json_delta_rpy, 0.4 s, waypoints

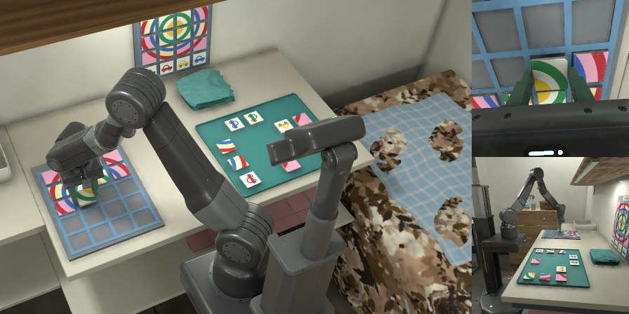R 482 273 42, -1 0 -100, 1 100 0, 50. Base. Camera -678 526 1473, 57 -37 -74, -47 -88 7

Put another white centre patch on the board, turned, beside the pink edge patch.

{"arm": {"position": {"x": 0.4, "y": -1.9, "z": -0.6}, "rotation": {"roll": 0.2, "pitch": -0.1, "yaw": -0.1}, "grip": 0.42}, "base": {"forward": 0.0, "left": -0.1, "turn_left": 0.0}}
